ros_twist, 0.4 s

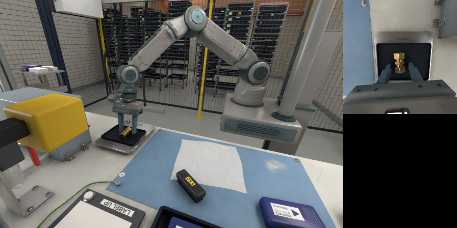R 528 419 41, -1 17 -99, 100 8 1, 48. Camera 167 887 379, 31 -85 -42, -94 -35 2

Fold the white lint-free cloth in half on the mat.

twist: {linear: {x: -0.062, y: -0.016, z: 0.135}, angular: {x: -0.02, y: 0.01, z: -0.23}}
gripper: {position: 0.048}
